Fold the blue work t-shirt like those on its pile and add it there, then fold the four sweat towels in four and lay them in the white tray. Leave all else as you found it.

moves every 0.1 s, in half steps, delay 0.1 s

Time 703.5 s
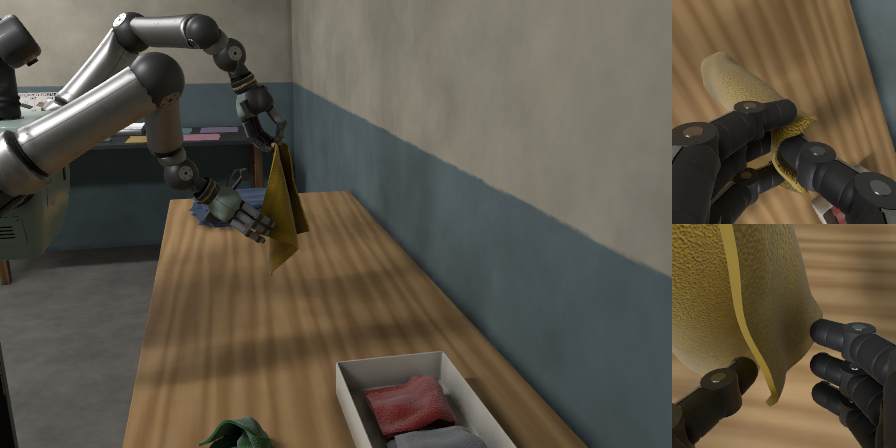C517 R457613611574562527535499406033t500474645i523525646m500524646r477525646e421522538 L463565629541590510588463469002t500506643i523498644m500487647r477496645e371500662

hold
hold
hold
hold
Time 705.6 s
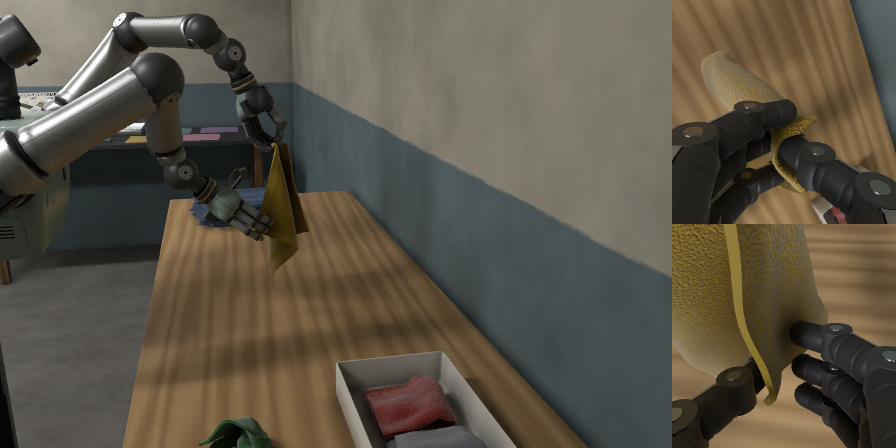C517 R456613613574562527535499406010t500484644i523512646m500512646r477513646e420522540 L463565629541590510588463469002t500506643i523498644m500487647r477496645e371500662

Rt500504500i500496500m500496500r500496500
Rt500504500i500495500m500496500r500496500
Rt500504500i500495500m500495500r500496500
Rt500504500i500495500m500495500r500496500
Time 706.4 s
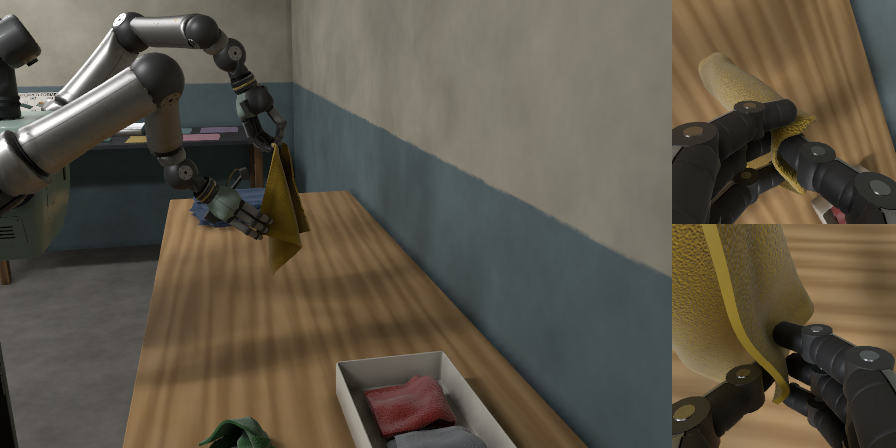C517 R457613613574562527535499406002t500488646i523502647m500508649r477503647e420522540 L463565629541590510588463469002t500506643i523498644m500487647r477496645e371500662

Rt500515493i500495497m500489495r500496497
Rt500519491i500493496m500487494r500494496
hold
hold
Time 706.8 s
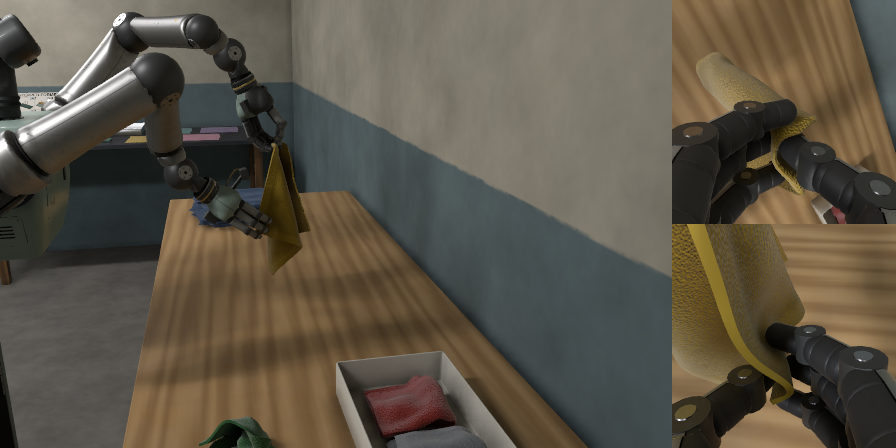C517 R457613613574562527535499406000t500490646i523498645m500508648r477499644e420522540 L463565629541590510588463469002t500506643i523498644m500487647r477496645e371500662

Rr500498499
hold
hold
hold
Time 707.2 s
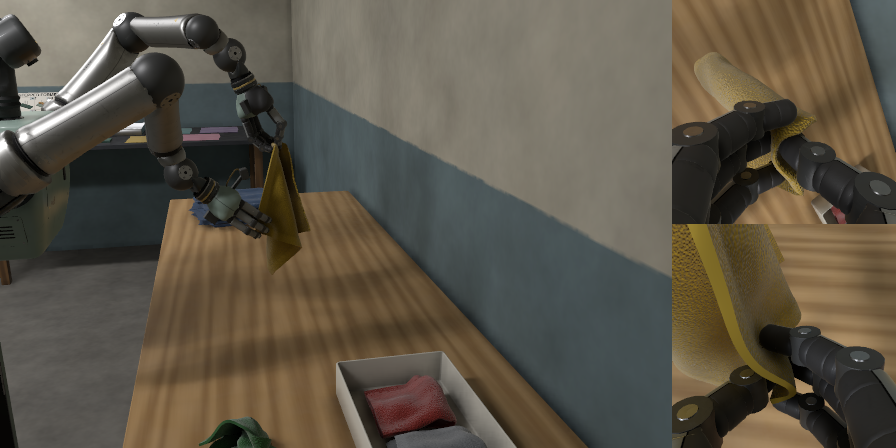C517 R456613613574562527535499406000t500491645i523495644m500509648r477497644e420522540 L463565629541590510588463469002t500506643i523498644m500487647r477496645e371500662

hold
hold
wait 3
R497498495 L497500499
R496498491501500502500 L493502500
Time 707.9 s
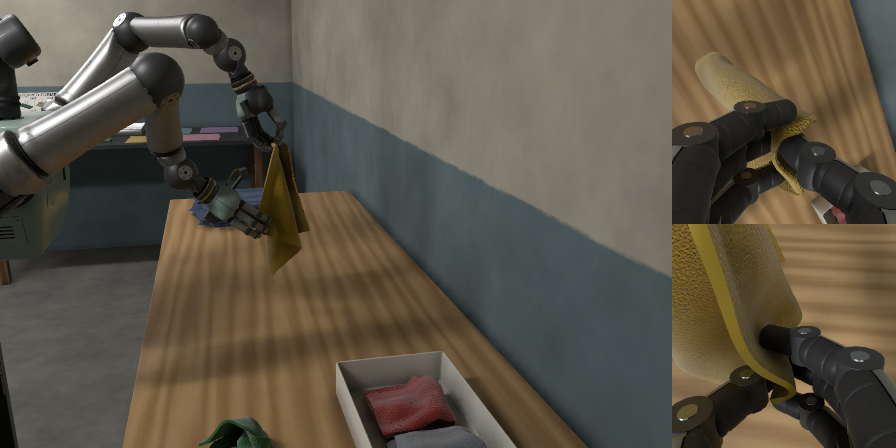C517 R456613613574562527535499406000t500491645i523495644m500509648r477497644e420522540 L463565629541590510588463469002t500506643i523498644m500487647r477496645e371500662

R496496486 L491504501
R496496483499498503500 L489506502
R494496480498496504500 L488508503
R495494477498496504500 L485510503498498501500
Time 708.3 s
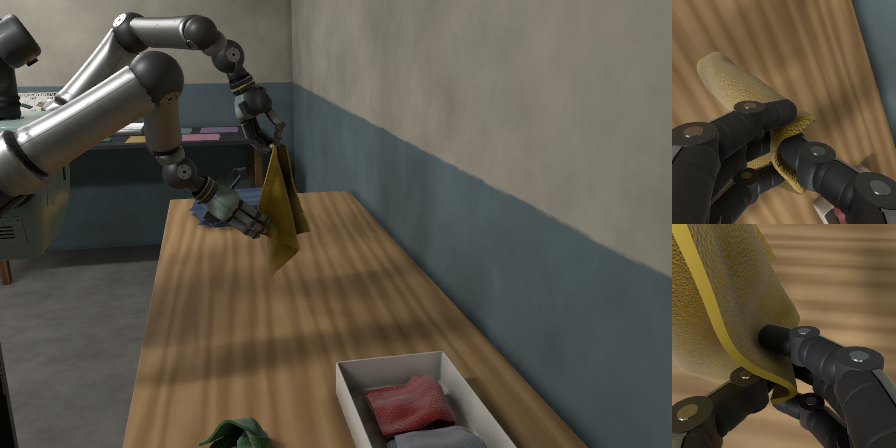C517 R456612610573563527535500406000t500491645i523494643m500509648r477497644e421521536 L462566629542590510588463469002t500506643i523498644m500487647r477496645e370501663

R493494474498496504500 L481512503
R493492471498496504500 L479514504
R492490469499496506500 L479516504498500501500
R492490469499496506500 L479516501498498501500
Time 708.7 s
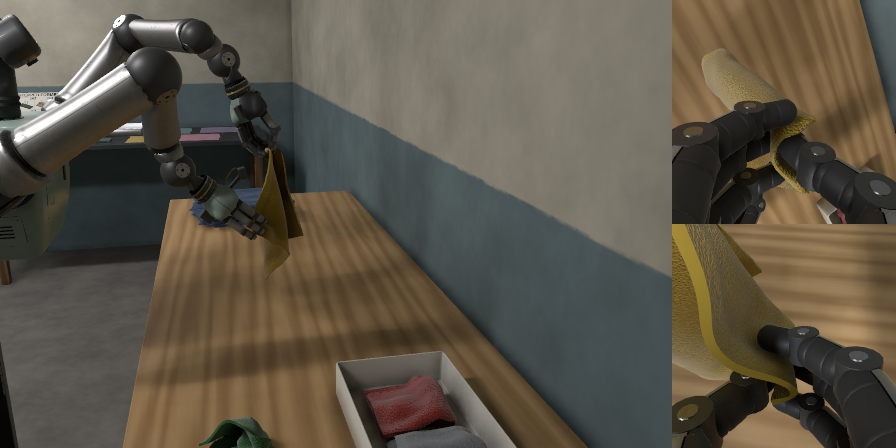C517 R455611605570565528538499408000t500491645i523494643m500509648r477497644e422519529 L459569630541591510588463470002t500506643i523498644m500487647r477496645e369502667

R493490471496496505500 L479518501
R493490471496496505500 L479518501
R494488473499496506500 L479518501499500503500
R493488471499496506500 L479518501499498503500
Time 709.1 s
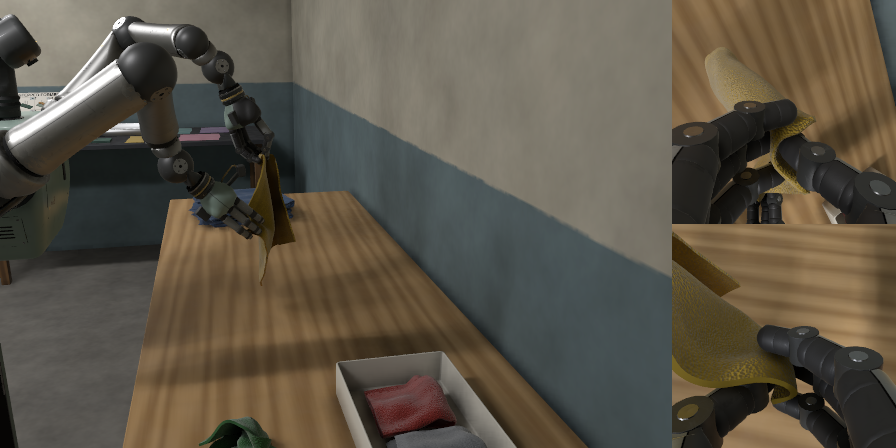C517 R454609599567569529541499409000t500491645i523494643m500509648r477497644e422517520 L455573631541591509588464471002t500506643i523498644m500487647r477496645e367503670

R493488474498496504500 L480520499498498501500
R491488475496496505500e492488465 L480520499
R494486476497496507500e489488462 L479520501498500501500
R494486476499496506500e493492459 L478520500498498501500
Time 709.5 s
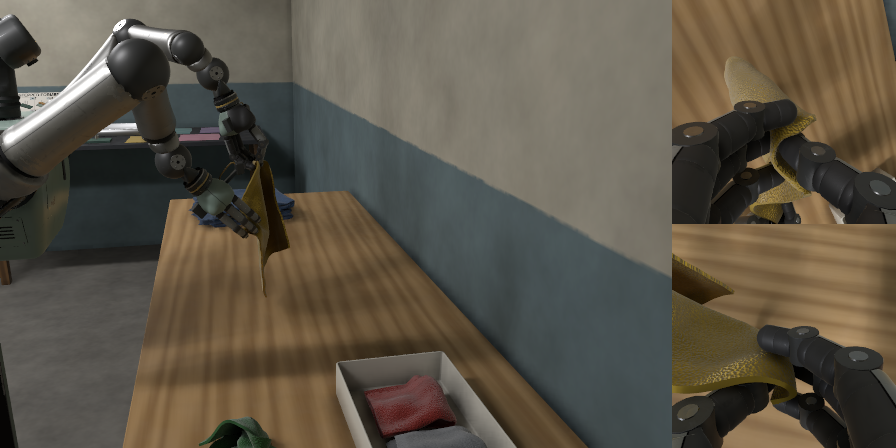C517 R452606593563572530544499410000t500491645i523494643m500509648r477497644e421515511 L451577631539591509589464472002t500506643i523498644m500487647r477496645e366505673

R494486476499496506500e494496461 L479522497
R491484475498496504500e492496462 L481522496498498501500
R492484477498496504500 L481522496
R493484478499496506500 L479522497
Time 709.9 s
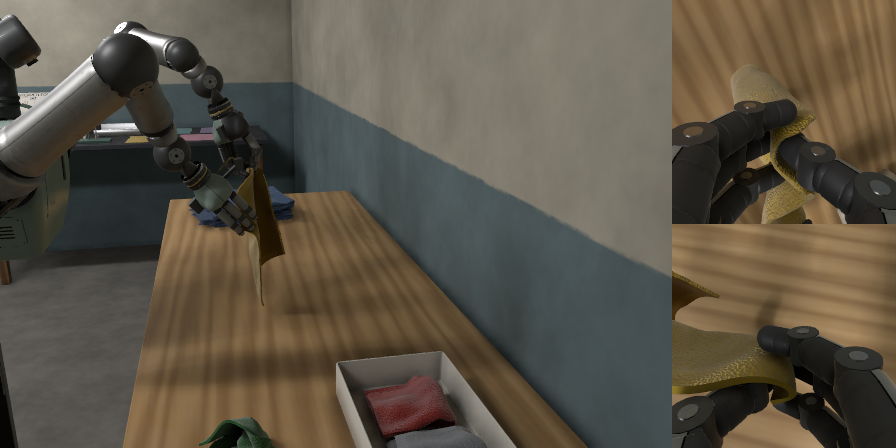C517 R451603587559575531547499412000t500491645i523494643m500509648r477497644e419513502 L447582631539592509590465474002t500506643i523498644m500487647r477496645e366506676

R493484478497496507500 L479522497
R493484478496496505500 L481524496498498501500e498502504
R493484478498496504500 L480524494
R492484481498496504500 L480524494
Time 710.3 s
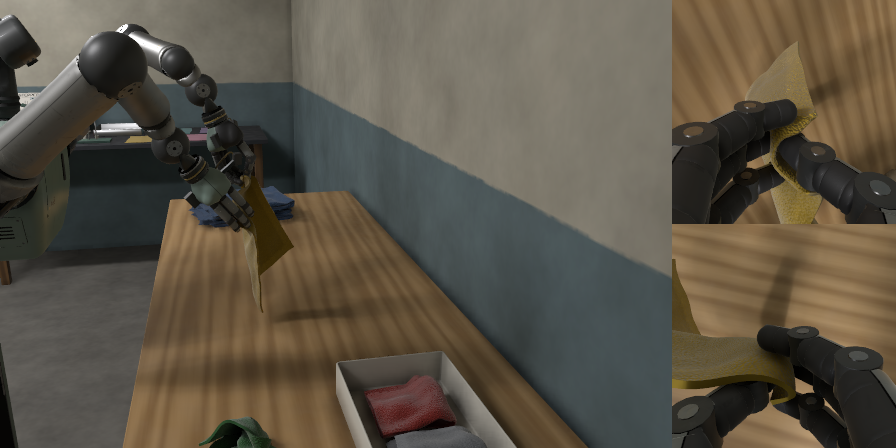C517 R450600583555578531549500413000t500491645i523494643m500509648r477497644e417513494 L443587630538592508590465475002t500506643i523498644m500487647r477496645e365507677

R494484483499498506500 L481522493498500501500
R494484487498498504500 L484520494
R495488489498498504500 L487516494499498503500
R493490490499498503500 L490514495
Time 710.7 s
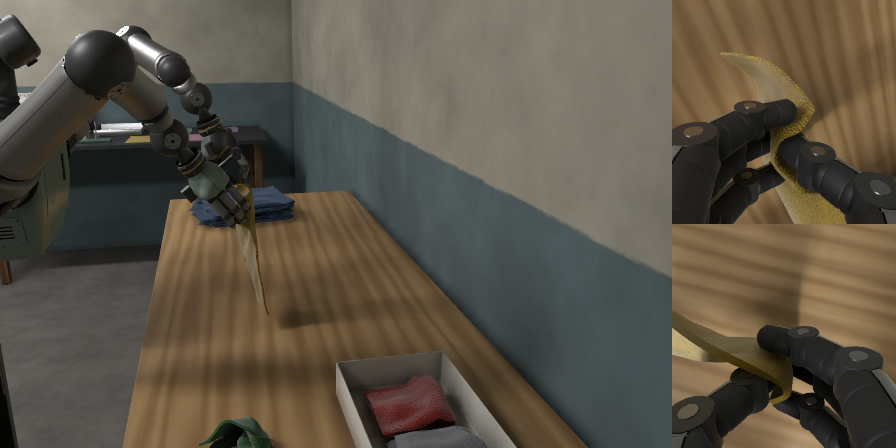C517 R449596579552580531551500414000t500491645i523494643m500509648r477497644e415512489 L439592629537592508590465475002t500506643i523498644m500487647r477496645e366509679

R496492493499498503500 L492510495
R497494495 L493506497
hold
L497502499
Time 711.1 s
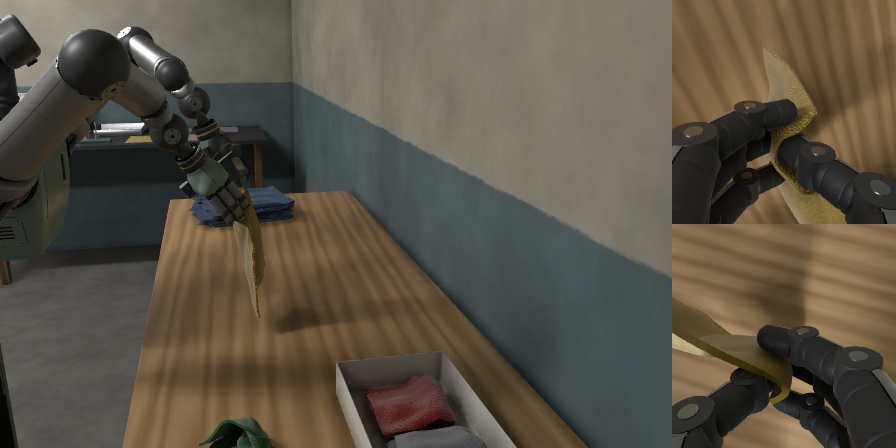C517 R448595578550581531552501415000t500491645i523494643m500509648r477497644e414512486 L438594628536593508591466476002t500506643i523498644m500487647r477496645e366509678

hold
L497500499
hold
hold
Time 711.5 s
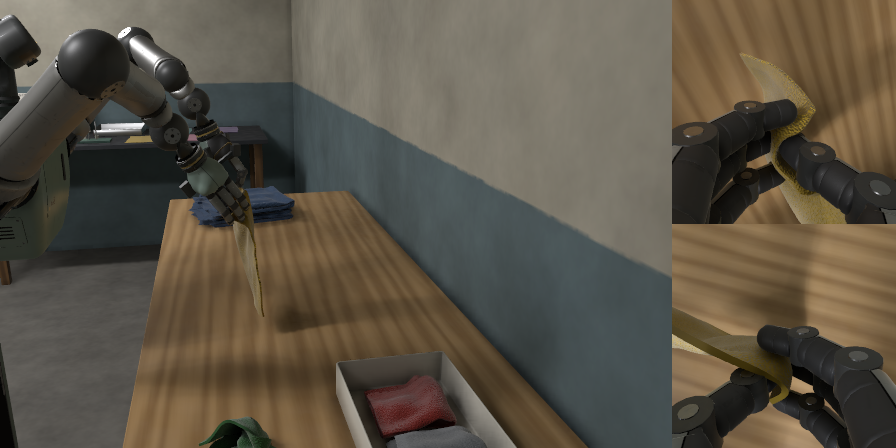C517 R448595578550581531552501415000t500491645i523494643m500509648r477497644e414512486 L438595628536593508591466476002t500506643i523498644m500487647r477496645e367509678

hold
hold
hold
hold
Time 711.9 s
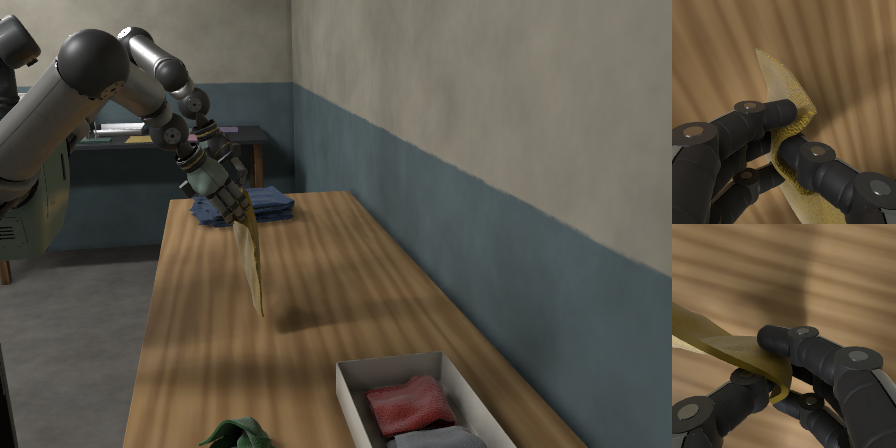C517 R448595578550581531552501415000t500491645i523494643m500509648r477497644e414512486 L438595629536593508591466476002t500506643i523498644m500487647r477496645e366509679

hold
hold
hold
hold
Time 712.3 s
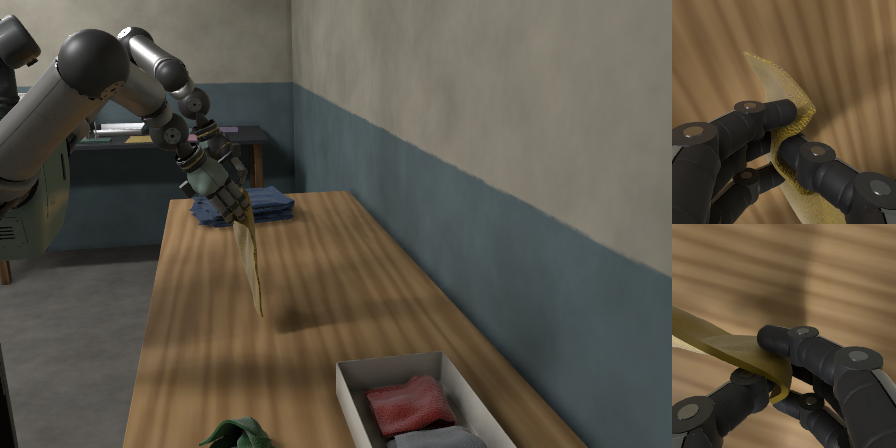C517 R448595578550581531552501415000t500491645i523494643m500509648r477497644e414512486 L438595629536593508591466476002t500506643i523498644m500487647r477496645e366509679

hold
hold
hold
hold
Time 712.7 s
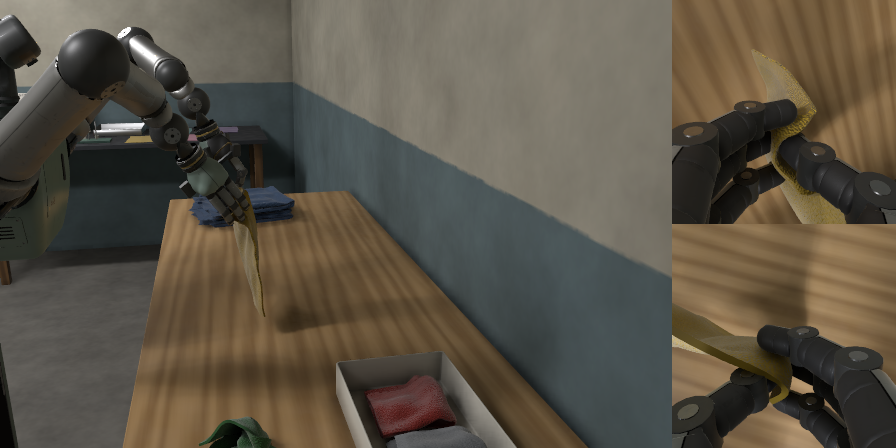C517 R448595578550581531552501415000t500491645i523494643m500509648r477497644e414512486 L438595629536593508591466476002t500506643i523498644m500487647r477496645e366509679

hold
hold
hold
hold
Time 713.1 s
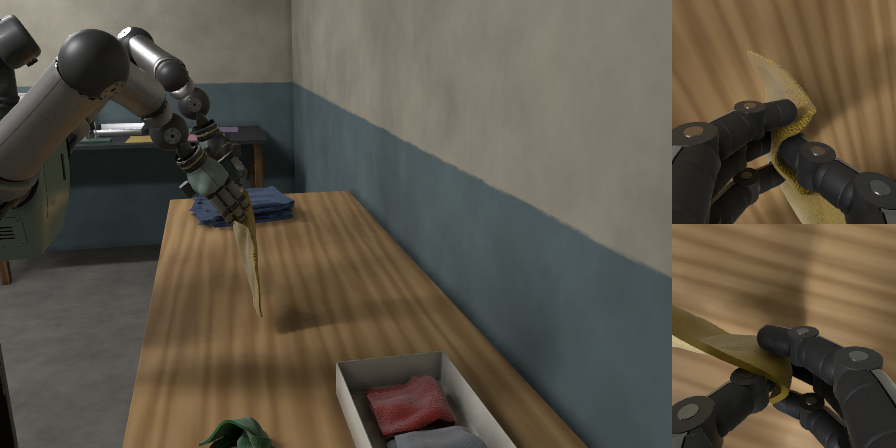C517 R448595578550581531552501415000t500491645i523494643m500509648r477497644e414512486 L438595629536593508591466476002t500506643i523498644m500487647r477496645e366509679

hold
hold
hold
hold
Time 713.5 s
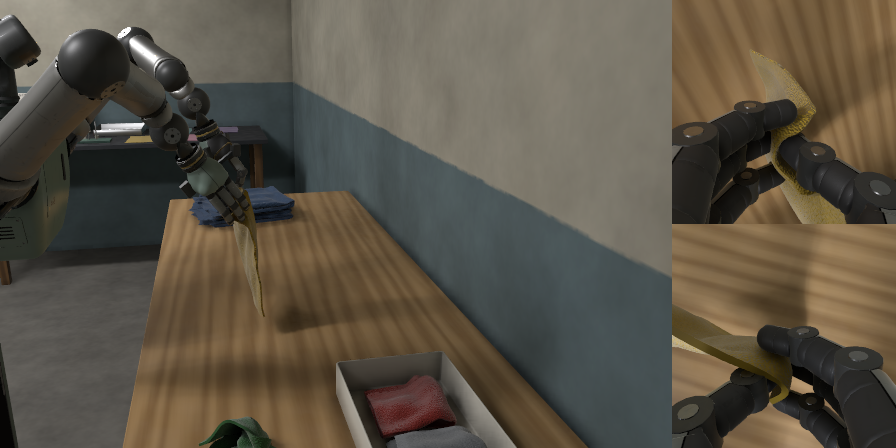C517 R448595578550581531552501415000t500491645i523494643m500509648r477497644e414512486 L438595629536593508591466476002t500506643i523498644m500487647r477496645e366509679

R491502497 L493500500498498501500
R481506493500502500500 L487500499498494501500
R474510493498504501500 L483500496497492502500
R472514494498506501500 L481502496496490505500
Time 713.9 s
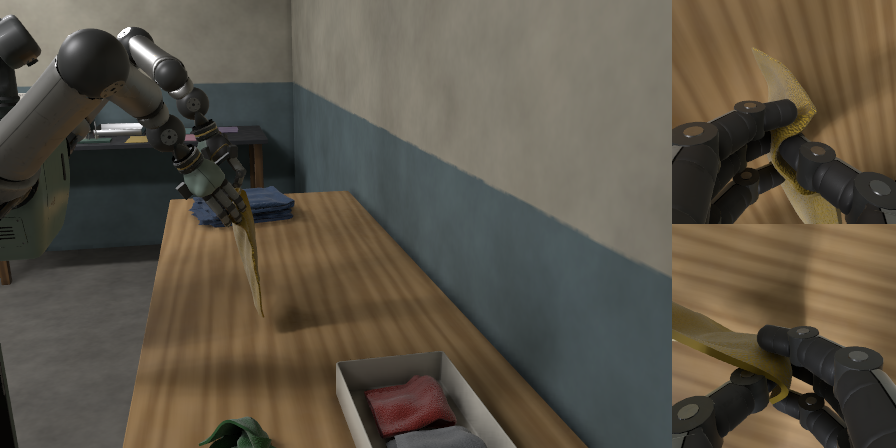C517 R446596577550581530551501414000t500491645i523494643m500509648r477497644e414512486 L436595628536593508592467479002t500506643i523498644m500487647r477496645e366509679

R481522496 L480504499494486506500
R491532497498504501500e509502518 L481506500493484507500m500512496
R502542499e515510519 L486510500491484508500
R508544502 L490512499492482510500t500489495
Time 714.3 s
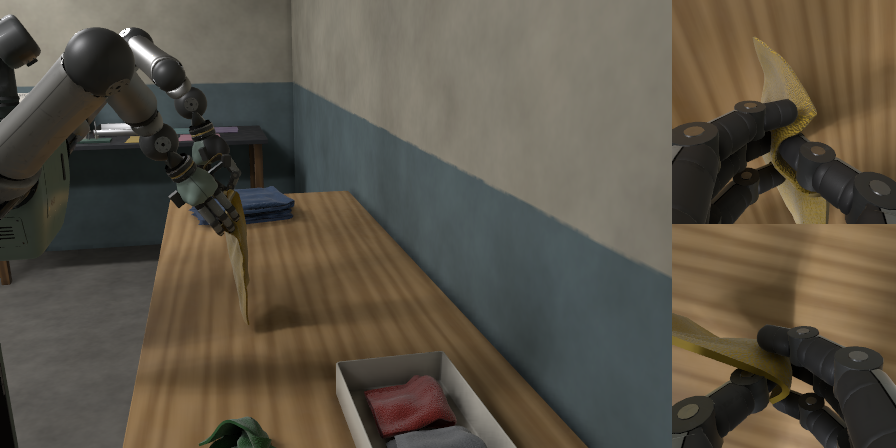C517 R443601576550582528549500413000t500491645i523494643m500509648r477497644e415512489 L432596628530595507595470490002t500506643i523498644m500487647r477496645e366510679

R514542503 L494514499494484509500
R518540502 L497518499494486506500r500503499
R522536505 L504536502
R525534505 L512552504i500501500e525518498
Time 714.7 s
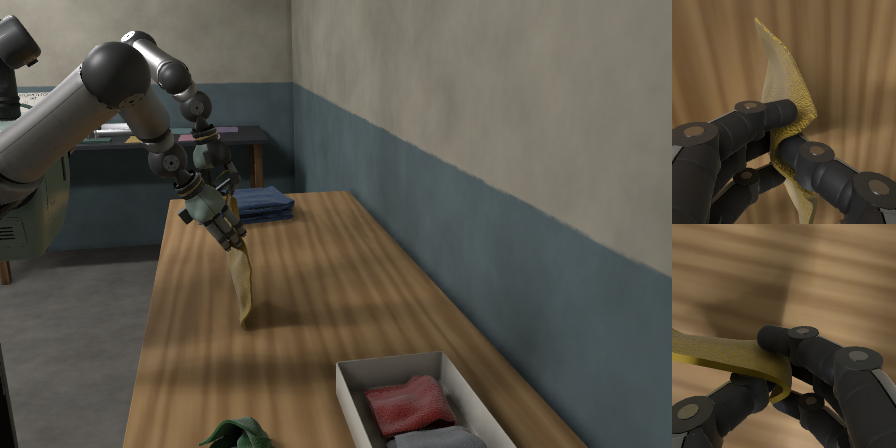C517 R447611577550582528548500413000t500491645i523494643m500509648r477497644e419517492 L432600628524597505597476503002t500506643i523498644m500486648r477496645e368512680

R530532506 L518554505m500513495
R534532504 L524548504500500500500
R534530504 L529544505i500501499
R532528505 L536540508
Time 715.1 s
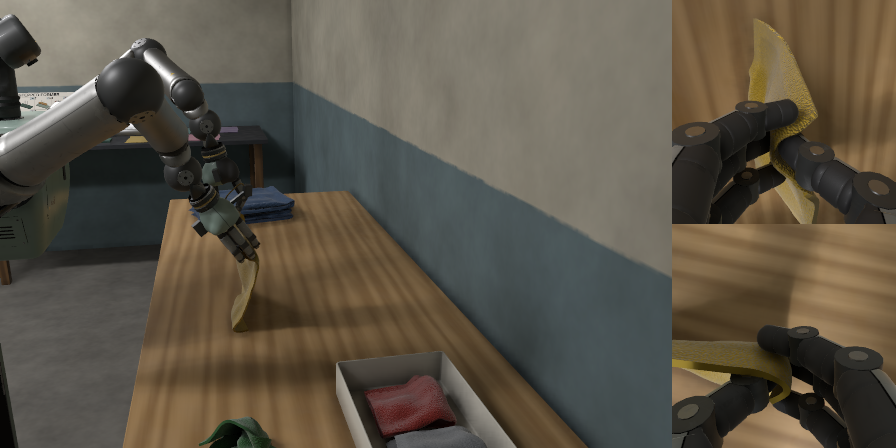C517 R454618578550582528549500413000t500491645i523494643m500509648r477497644e424523494 L437611629524597505597476503002t500506643i523499644m500486648r477496645e374516679

R532528505 L540540510
R532528508 L543538511r500504499
R530528506 L540536510
R530528506e510518508 L540534510
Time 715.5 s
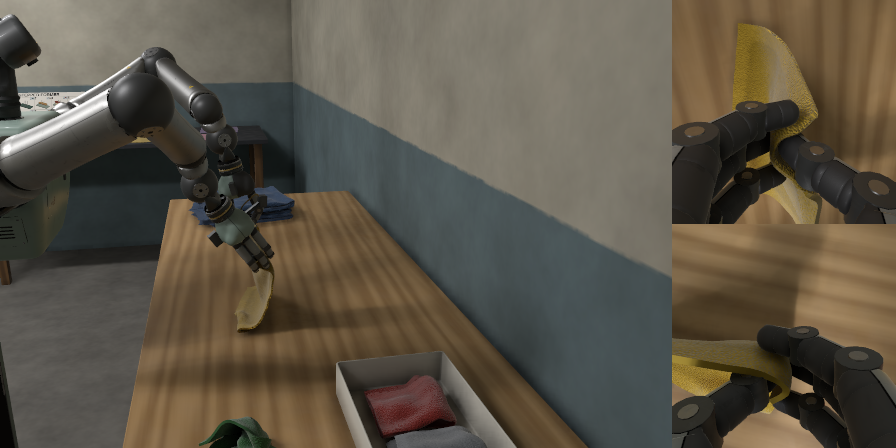C517 R462624580550582527549500413000t500491645i523494643m500509648r477497644e427528495 L446620631523597505597476503002t500506643i523499643m500486648r477497645e380522678

R532526505 L541534509
R533524507 L541534509t500489494e527520483
R535526506 L541534509e526518481
R535526506 L541532509
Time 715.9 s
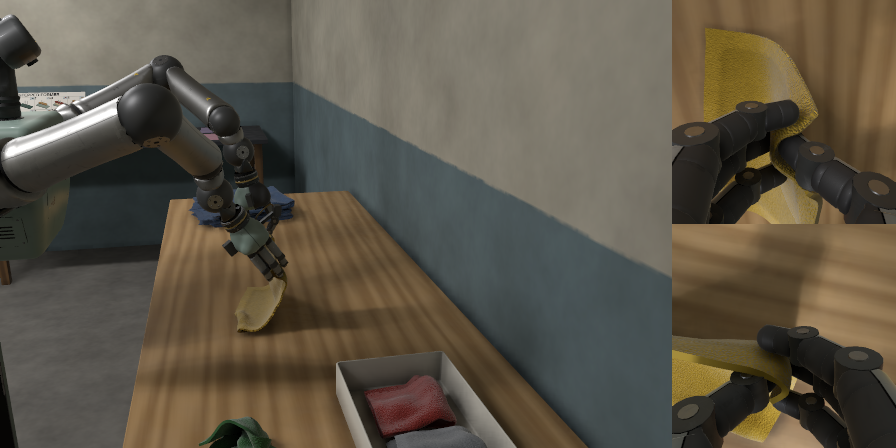C517 R469630582550582527549500413000t500491645i523494643m500509648r477497644e429532497 L456627633523597505597476503002t500506643i523499643m500486648r477497645e386527675

R536524508 L544532509
R533524507 L543530511
R529520505 L537524509
R524516504 L532520508
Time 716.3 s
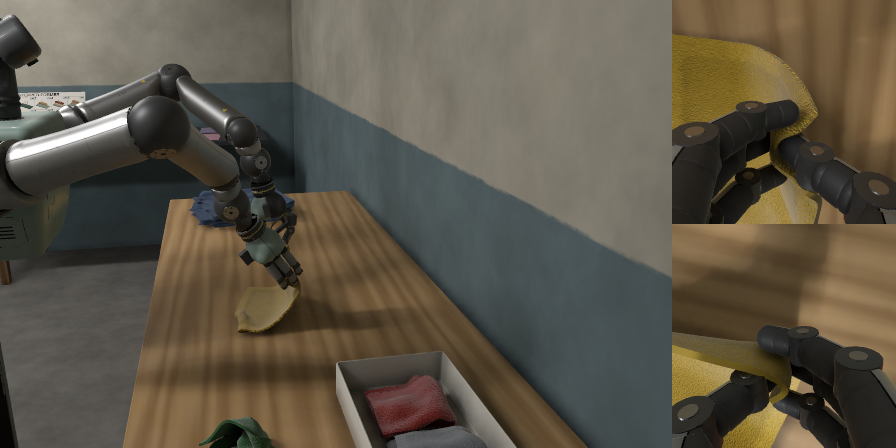C517 R477635583550582527549500413000t500491645i523494643m500509648r477497644e431537500 L465634635523597505597477503002t500506643i523499643m500486648r477497645e392532671

R518512502 L523514506
R511508502 L517510504502500499500
R506502501
L500502500
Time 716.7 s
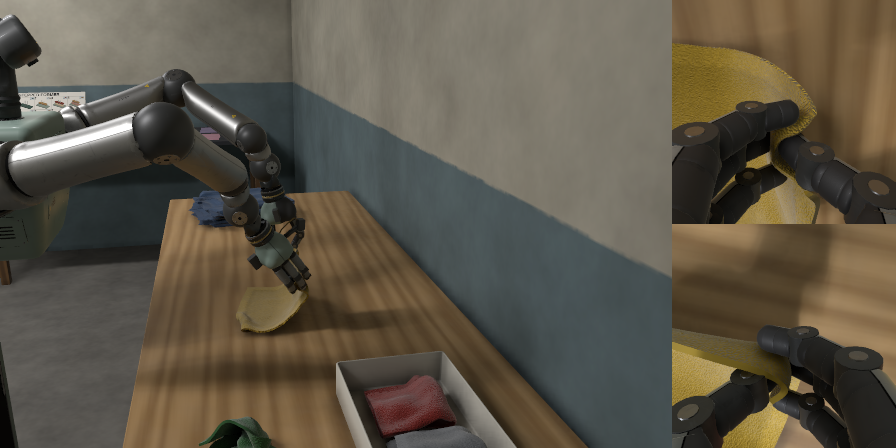C517 R481638584550582528549500413000t500491645i523494643m500509648r477497644e432540501 L471637636523597505597476503002t500506643i523499643m500486648r477497645e395536668

hold
R497500499
hold
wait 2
R493500500502502499500 L494502502501500497500
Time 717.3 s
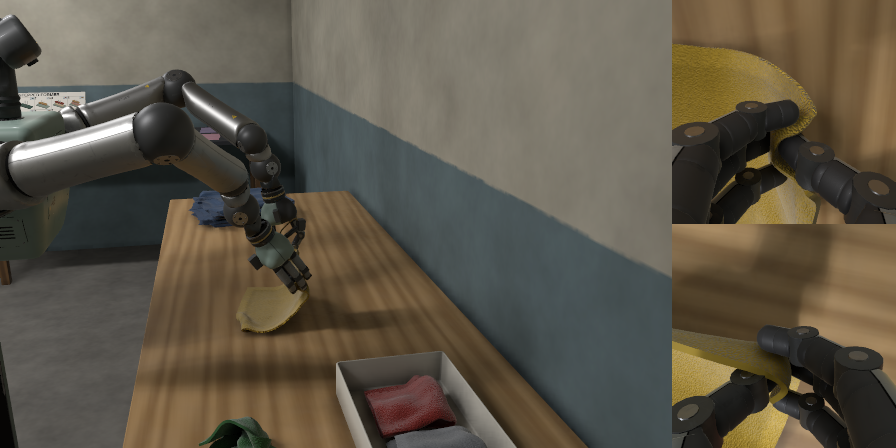C517 R481638584550582528549500413000t500491645i523494643m500509648r477497644e432540501 L471637636524597505597476503002t500506643i523499643m500486648r477497645e395536668

R487502501501504497500 L489504502500500496500
R479504501501506497500 L485508503498502494500
R475506502501508497500 L482510505497502492500e485512531
R469510503502512496500 L477514505496504491500e483524540
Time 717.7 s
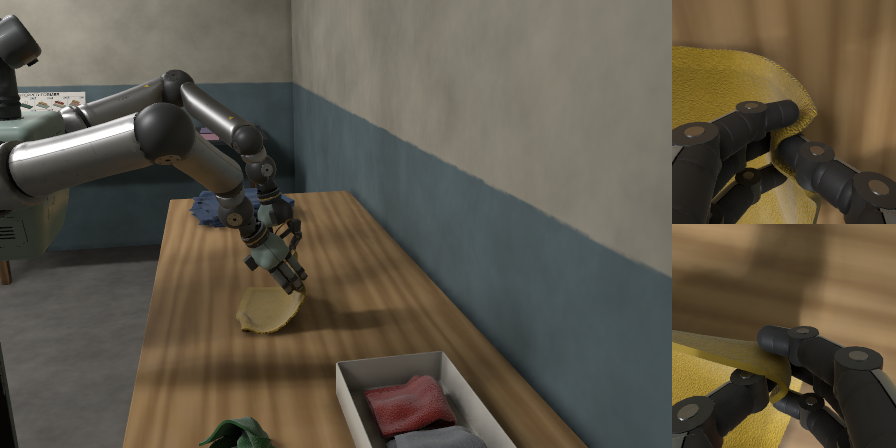C517 R478638584552581526545500411000t500491645i523494643m500509648r477497644e433540502 L469639637527596504596473502002t500506643i523499643m500486648r477497645e394536670

R464514504502514496500 L474518505496504491500e479524542
R462516503502514496500 L472520504497504492500e479528542
R462516503502512496500 L473520503497502492500e482532538
R464518504501508497500 L473520503e485528529
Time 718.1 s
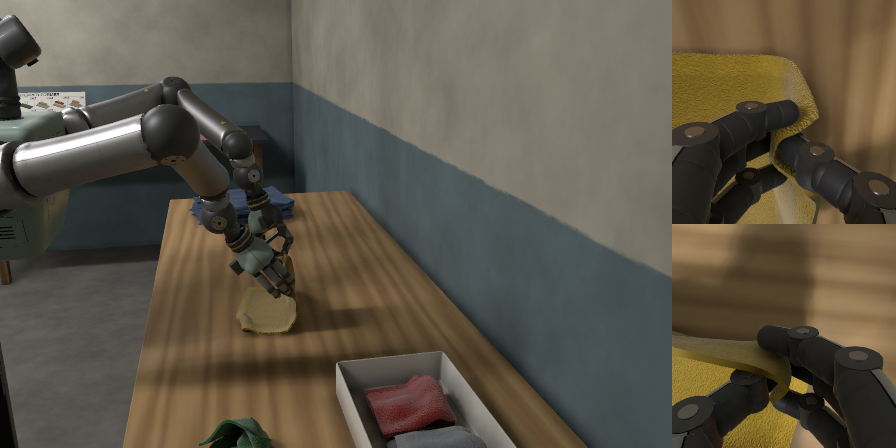C517 R471641585557579522536500407000t500491645i523494643m500509648r477497644e433542507 L464643638533594501594467500002t500506643i523499643m500486648r477497645e389541679

R465522501 L472522501e493518514
R465524501 L472524501
R467524500 L474524500
R465526501 L474526500
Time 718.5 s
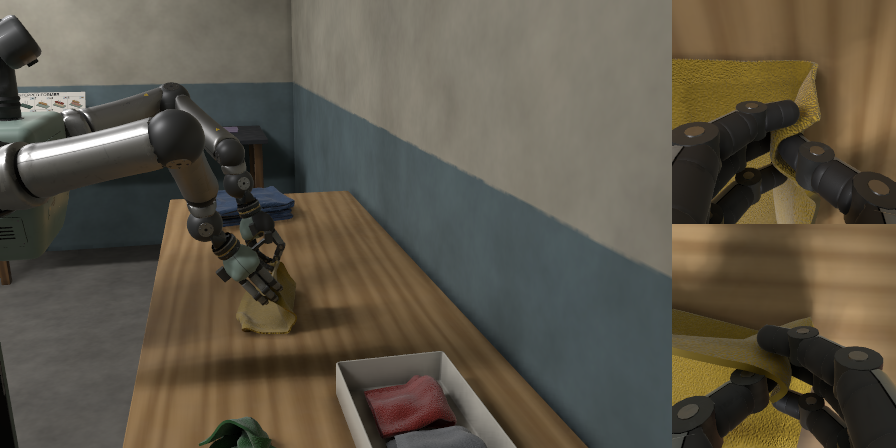C517 R464646586558579521534500406000t500491645i523494643m500509648r477497644e434544512 L458648638535594501594465500002t500506643i523499643m500486648r477497645e387545684

R466528503 L475526502
R468528502 L477526501
R469528501 L478526502
R469530501 L478528502
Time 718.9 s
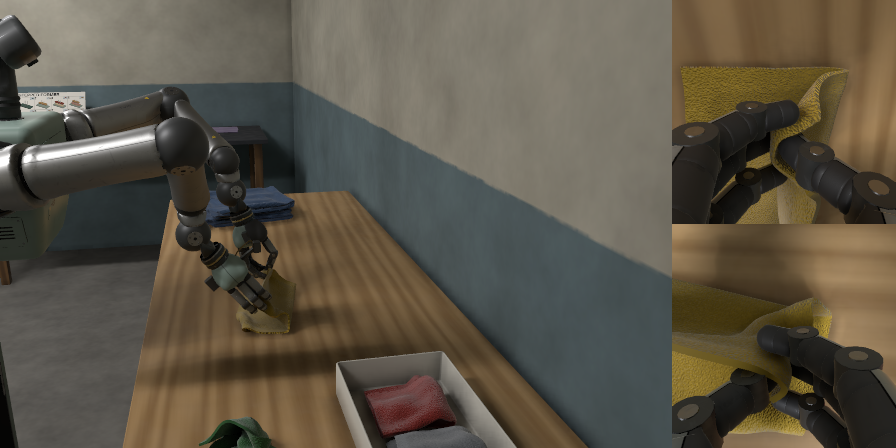C517 R457652587558579521534500406000t500491645i523494643m500509648r477497644e435548516 L453653639535594501594465500002t500506643i523499643m500486648r477497645e385548686

R471530502e502520525 L479528501
R475526502e501516523 L484524501
R479520501e500514519 L487520501
R486516500 L490514499
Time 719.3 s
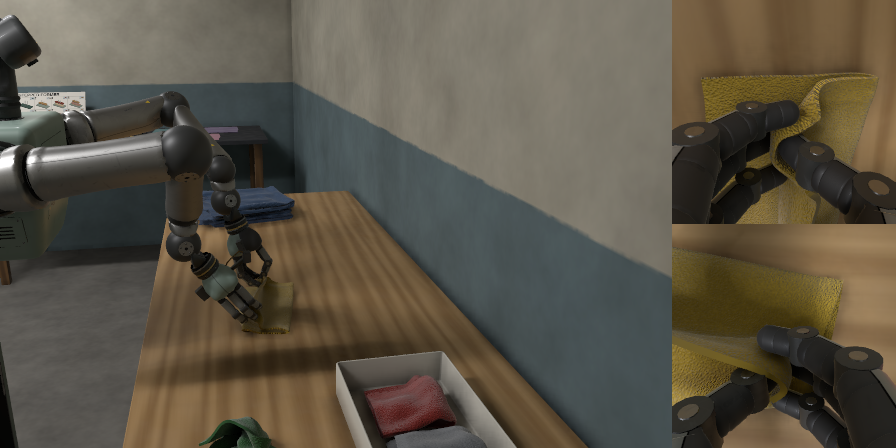C517 R452658587558579521534500406000t500491645i523494643m500509648r477497644e435552521 L450659640535594501594465500002t500506643i523499643m500486648r477497645e385552688

R487512499 L492510498
R493506500 L496506500e499510503
R497502499 Le499510503
hold
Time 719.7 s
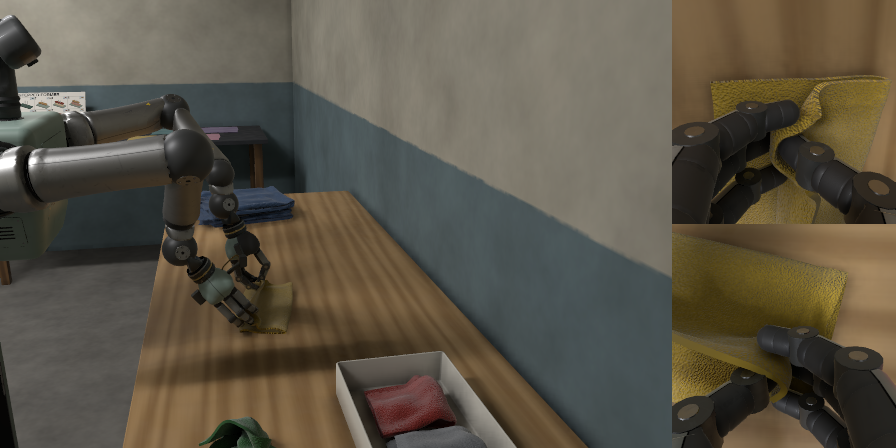C517 R450661587558579521534500406000t500492645i523494643m500509648r477497644e435554523 L449661640535594501594465500002t500506643i523500643m500486648r477497645e384554689

hold
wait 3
R496500498 L496500498
R493500500t500512494i500503501m500488495r500501500 L492500498t500493496i500498501m500511496r500501499
R490500499t500503498i500511503m500496497r500508502 L489500498t500502500i500492503m500505498r500494501
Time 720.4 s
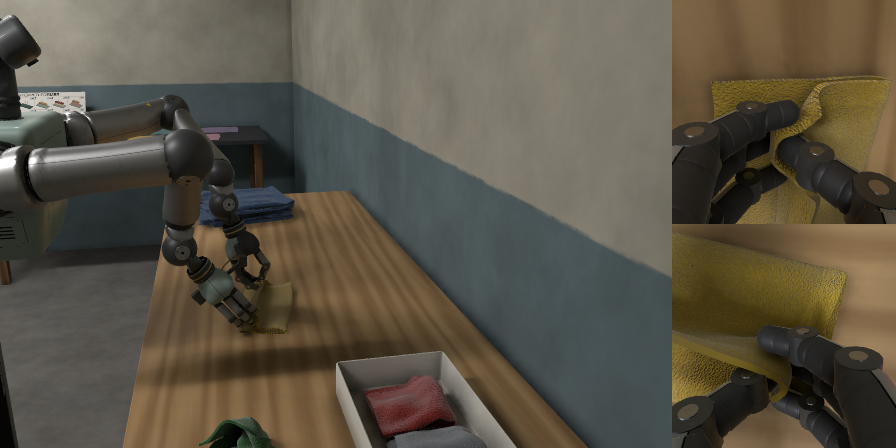C517 R450661587558579521534500406000t500491645i523494643m500509648r477497644e435554523 L448661640535594501594465500002t500506643i523499643m500486648r477497645e384554689

R487500499t500501499i500512503m500497498r500508503 L487500499t500505501i500492503m500505499r500494502
R484500498t500497500i500513503m500500498r500511503 L486498500t500509502i500489503m500501499r500490502
R483498499t500499500i500506501m500497498r500507502 L483498499t500506501i500495501m500503498r500495501
R480498499t500495500i500506501m500501498r500510501 L482498498t500508501i500494501m500499499r500495501
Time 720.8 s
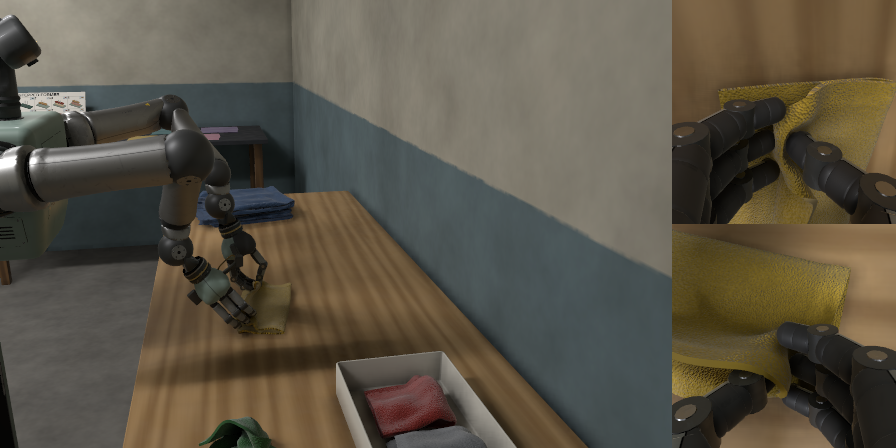C517 R447660587558579521534500406003t500490645i523507646m500510647r477506646e435554524 L446661640535594501594465500007t500512645i523490646m500488647r477490647e383554690

R480498499t500497500i500502500m500499499r500506501 L480496499t500503500i500498500m500500499r500499500
R480496499t500494500i500505500m500503499r500506500 L480494499t500504500i500496500m500496500r500496500
R478492500t500498500i500502500m500502500r500501500 L478492500t500500499i500498500m500498501r500498500
R477484498t500496500i500505500m500505501r500503500 L477486498t500503500i500495500m500495501r500495500
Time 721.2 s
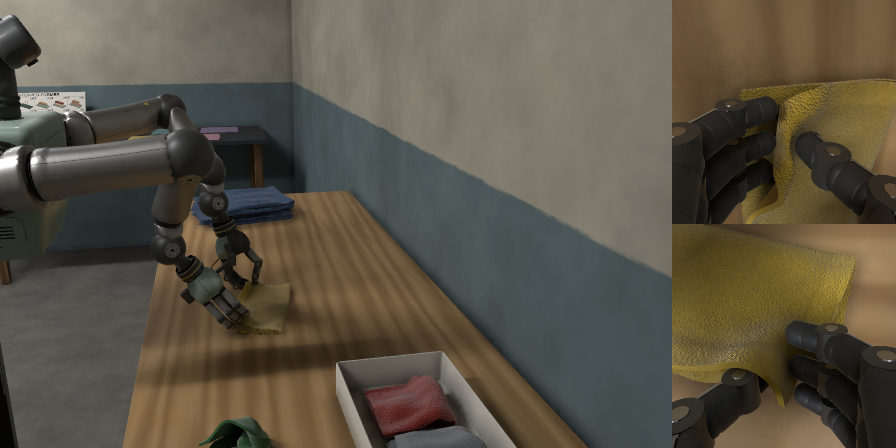C517 R443660587558579521534500406008t500486645i523511646m500511646r477513647e435554526 L442660640535594501594465500013t500517645i523486647m500486646r477486647e381554692

R480476499t500499500i500503500m500503501r500501500 L479478497t500501500i500498500m500498500r500498500
R482462498t500496500i500505500m500505500r500504500 L482462498t500504500i500496500m500495500r500495500
R486454497t500499500i500502500m500502500r500501500 L486454500t500501500i500499500m500499500r500499500
R493460500499502503500t500496500i500504500m500504500r500504500 L486460504499500503500t500504500i500496500m500496500r500496500
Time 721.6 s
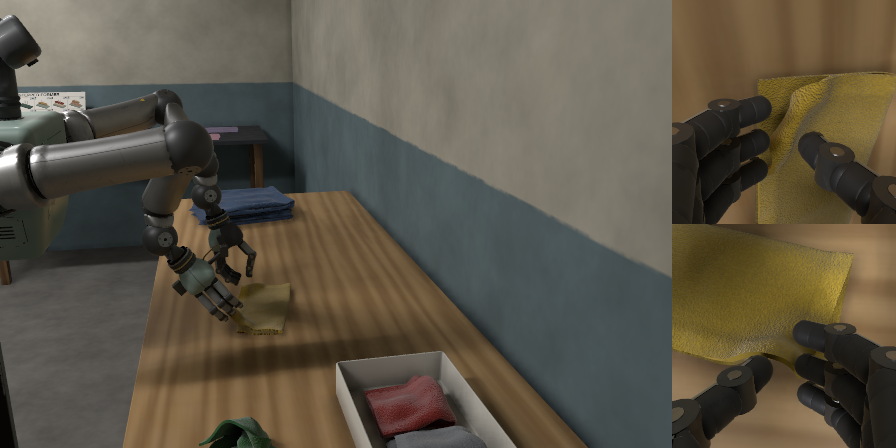C517 R439653587558579521534500406015t500483645i523515647m500515646r477516647e434551528 L438654639535594501594465500019t500519645i523482647m500482647r477482647e378551694

R499472503499506510500t500493500i500507500m500507500r500506500 L486470511500498504500t500507500i500493500m500494500r500494500
R504470507498508516500t500490500i500510500m500510500r500509500 L483470521499496506500t500510500i500490500m500490500r500490500
R508464509499508520500t500489500i500511500m500511500r500511500 L477466527498496508500t500512500i500489500m500489500r500489500
R509464511498508523500t500488500i500511500m500511500r500512500 L473460532498496508500t500512500i500489500m500488500r500488500e465474516
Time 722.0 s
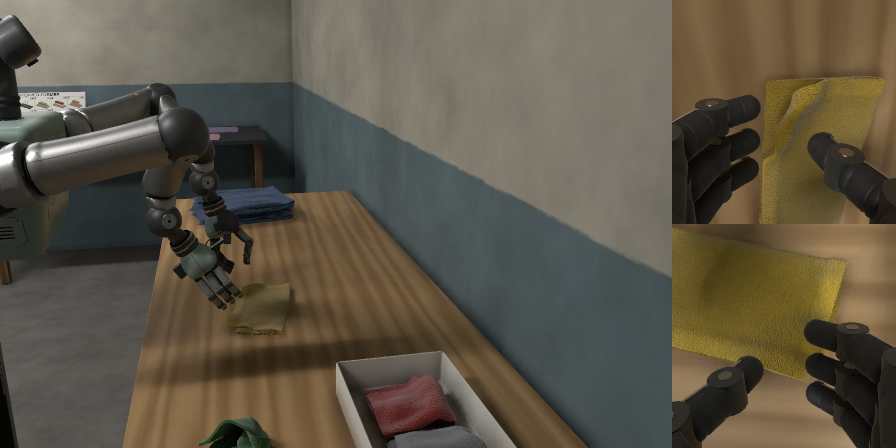C517 R439646588552583518530502405030t500476645i523523647m500523647r477523647e433545525 L434646643532595501595468502033t500526645i523475647m500475647r477475647e374547696

R510472512498508523500t500488500i500511500m500511500r500512500 L473460532498496508500t500512500i500488500m500488500r500488500
R514480517497510521500t500487500i500512500m500512500r500512500 L473462532499494510500t500512500i500488500m500488500r500488500
R516486521495510522500t500487500i500512500m500512500r500512500 L474464534499494510500t500513500i500488500m500488500r500488500
R518488524493510522500t500487500i500512500m500512500r500512500 L473464536500494507500t500512500i500489500m500489500r500489500
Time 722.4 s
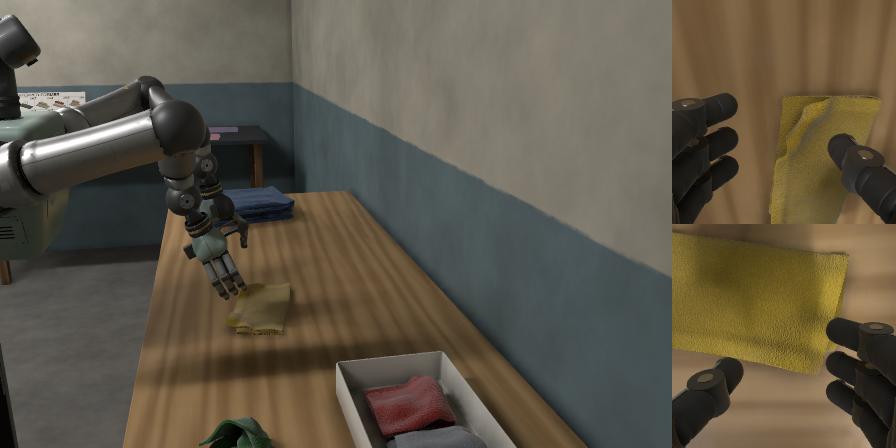C517 R442640591538591513523504403056t500463645i523537647m500537647r477537647e433541520 L428638650525597501597475506061t500539645i523461647m500461647r477461647e365542700

R520492527494510520500t500490500i500510500m500510500r500509500 L472464535499492506500
R523492532494510520500i500506500m500506500 L472464535499492506500
R529492534494510520500 L472466535502492506500
R532494539494510520500 L473466536502492506500
